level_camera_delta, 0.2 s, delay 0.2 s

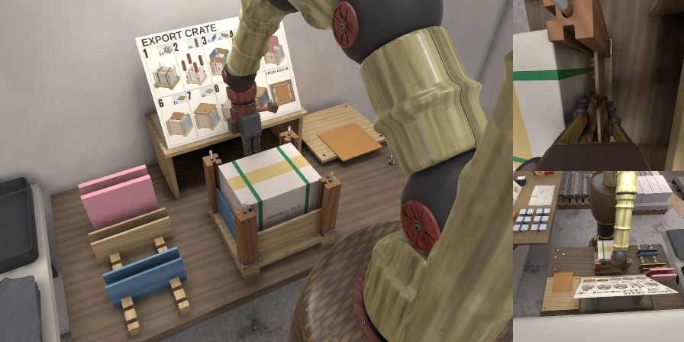R -31 776 874, 9 98 -18, -43 20 88, 13. Base. Camera 917, -2 67 74, 100 3 0

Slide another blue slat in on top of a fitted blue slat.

R496460507500500500500 B500500500
